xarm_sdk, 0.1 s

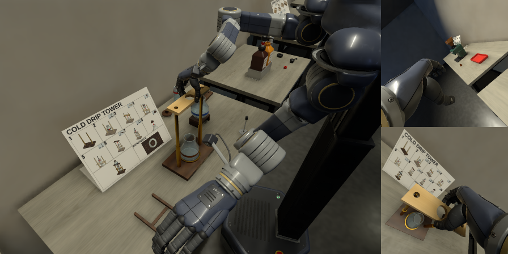R 476 45 335, 0 -3 -100, 95 -32 1, 52, tips 18 8 125, 21 75 125, 4 74 126, -12 92 122, -27 93 108. L 352 556 349, 29 38 -88, -50 -72 -48, 74, tips 15 -2 124, 21 -91 126, 4 -92 125, -12 -92 122, -28 -93 107. Base. Camera 279 718 794, 20 -72 -66, -96 -27 0
right.set_servo_cartesian([475.7, 44.7, 335.3, 179.1, 1.8, 71.5])
right.set_gripper_position(457)
right.move_thumb(17.5, 7.8, 124.9)
right.move_index(20.8, 74.6, 125.3)
right.move_middle(4.1, 74.2, 125.7)
right.move_ring(-12.5, 91.8, 121.6)
right.move_little(-27.3, 93.3, 107.7)
left.set_servo_cartesian([352.1, 556.3, 349.5, -151.2, -1.1, -35.7])
left.set_gripper_position(657)
left.move_thumb(15.3, -2.2, 124.2)
left.move_index(21.3, -91.4, 125.6)
left.move_middle(4.2, -91.5, 125.1)
left.move_ring(-12.4, -91.8, 121.8)
left.move_little(-27.9, -93.3, 107.4)
base.move(0.0, 0.0, 0.0)

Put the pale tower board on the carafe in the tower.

right.set_servo_cartesian([475.9, 45.4, 325.6, 179.1, 1.7, 71.4])
right.set_gripper_position(326)
right.move_thumb(17.1, 17.8, 124.7)
right.move_index(20.6, 70.1, 124.6)
right.move_middle(4.3, 67.8, 124.0)
right.move_ring(-12.5, 91.7, 121.6)
right.move_little(-27.2, 93.4, 107.9)
left.set_servo_cartesian([352.1, 556.1, 349.6, -151.2, -1.1, -35.8])
left.set_gripper_position(656)
left.move_thumb(15.4, -2.4, 124.2)
left.move_index(21.3, -91.8, 125.2)
left.move_ring(-12.5, -92.0, 121.8)
left.move_little(-27.9, -94.0, 107.1)
base.move(-0.1, 0.1, 0.0)
